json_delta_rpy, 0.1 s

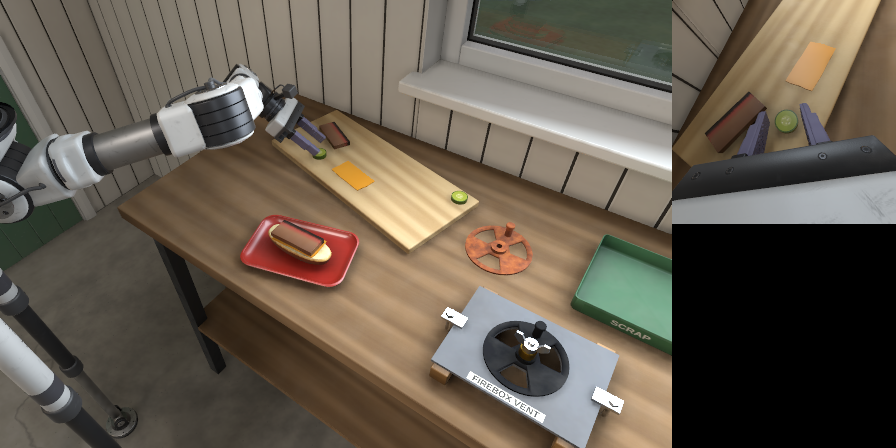R 844 -34 53, 43 -62 -66, -82 -57 0, 44. Base. Camera 260 -801 746, 45 54 -71, 75 -66 -3

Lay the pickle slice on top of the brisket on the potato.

{"arm": {"position": {"x": 0.9, "y": -0.1, "z": -5.6}, "grip": 0.38}}
